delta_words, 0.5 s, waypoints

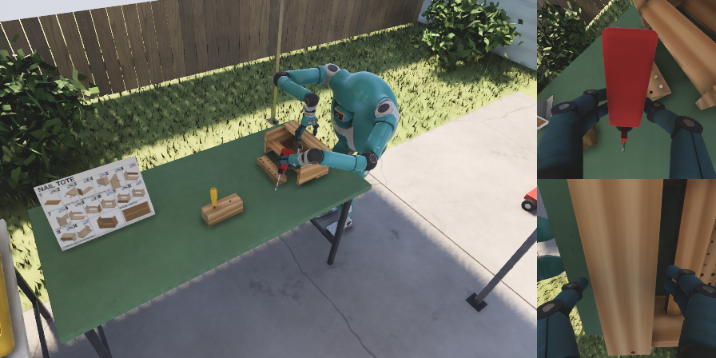R 271 1195 1637, 0 100 0, -83 0 -56, 108, tips 0 -63 146, 12 62 147, -12 62 147. L 135 1186 1381, -54 68 50, 83 53 17, 35, tips 0 26 144, 12 -26 146, -12 -26 146. Base. Camera 1359, 3 68 73, 100 -5 0

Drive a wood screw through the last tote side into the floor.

R right 0 open 1t500500500i500500500m500500500 L right 6 up 27 away 25 tipaway 19 ccw 8 tipright 2 close 15t500462480i500533487m500533487 B500500500
